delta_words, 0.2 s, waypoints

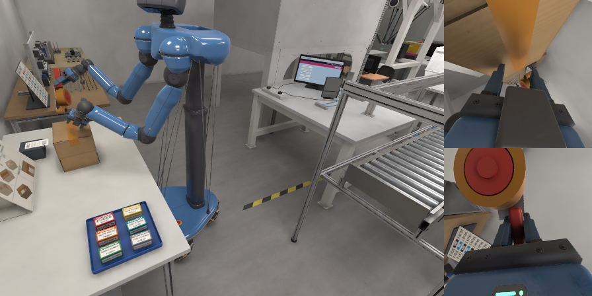R -1037 522 1509, -74 48 -47, 12 -60 -79, 26. L -791 635 1192, -63 63 45, -77 -57 -28, 56. Base. Camera 870, 3 53 85, 100 -6 0

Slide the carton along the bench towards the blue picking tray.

R left 20 down 80 away 50 tipnear 15 cw 22 tipright 16 close 26 L left 40 down 15 away 25 tipaway 9 ccw 12 tipright 30 B500500500
